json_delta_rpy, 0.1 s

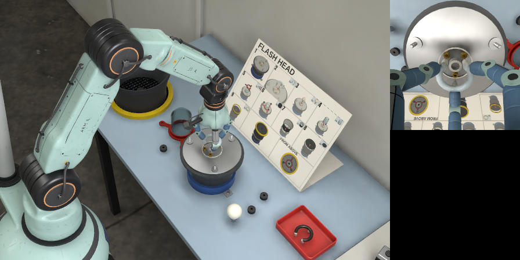R 455 -13 178, -1 0 -100, 49 87 -1, 46, tips 0 -31 146, 27 15 146, -26 15 146. Base. Camera -181 -851 1408, 37 55 -75, 83 -56 0

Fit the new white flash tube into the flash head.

{"arm": {"grip": 0.22}}
